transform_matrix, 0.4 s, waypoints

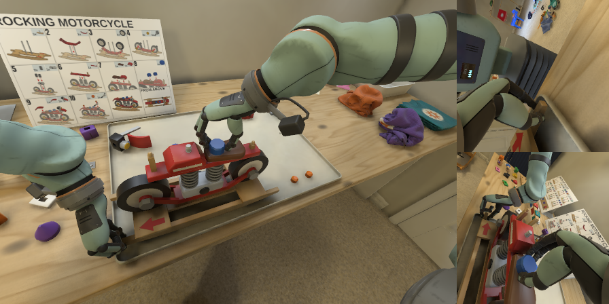R 467 -157 196, 0 1 -100, 59 81 1, 27, tips 12 19 104, 19 59 105, 5 58 105. L 415 52 32, -1 -34 -94, 100 -2 0, 0, tips 13 -30 104, 13 -49 105, 5 -38 53. Base. Head -25 31. Camera 236 -39 454, 58 -37 -73, -41 -90 13
right matrix: -0.809 0.588 0.000 0.467 0.588 0.809 0.007 -0.157 0.004 0.006 -1.000 0.196; gripper: 0.027; thumb: 0.012 0.019 0.104; index: 0.019 0.059 0.105; middle: 0.005 0.058 0.105
left matrix: 0.017 1.000 -0.007 0.415 0.941 -0.018 -0.337 0.052 -0.337 -0.001 -0.941 0.032; gripper: 0.000; thumb: 0.013 -0.030 0.104; index: 0.013 -0.049 0.105; middle: 0.005 -0.038 0.053
base: 0.000 0.000 0.000
head: -0.442 0.539

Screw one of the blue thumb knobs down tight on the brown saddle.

right matrix: -0.992 0.125 -0.004 0.466 0.125 0.992 -0.001 -0.157 0.003 -0.001 -1.000 0.199; gripper: 0.036; thumb: 0.012 0.014 0.104; index: 0.019 0.063 0.105; middle: 0.005 0.063 0.105
left matrix: 0.017 1.000 -0.007 0.415 0.941 -0.018 -0.338 0.052 -0.338 -0.001 -0.941 0.033; thumb: 0.015 -0.046 0.099; index: 0.016 -0.034 0.098
